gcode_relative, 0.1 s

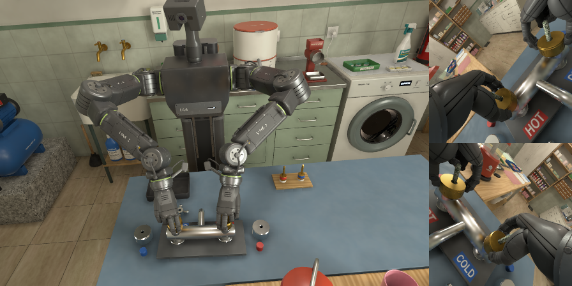R 617 -74 92, -1 -1 -100, 97 24 -1, 38, tips 13 14 104, 20 64 105, 5 64 105, -8 33 49, -18 34 44. L 620 76 92, -1 1 -100, -97 24 1, 38, tips 11 -14 104, 20 -64 105, 5 -64 105, -8 -34 49, -18 -33 44. Base. Camera 1135 67 735, -82 -1 -57, 3 100 -6

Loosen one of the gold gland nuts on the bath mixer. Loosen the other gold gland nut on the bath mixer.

T1 G91 G1 X0.9 Y0.0 Z1.0 A-0.1 B-0.3 C9.0 S23.5
T1 M100 (ring) 0.1 1.0 -1.6
T2 G91 G1 X0.0 Y0.0 Z0.0 A-0.1 B0.0 C8.9 S23.0
T2 M100 (thumb) 1.1 0.4 -1.0
T2 M100 (ring) 0.0 -1.0 -1.6
T2 M100 (little) -0.2 -1.0 -0.6
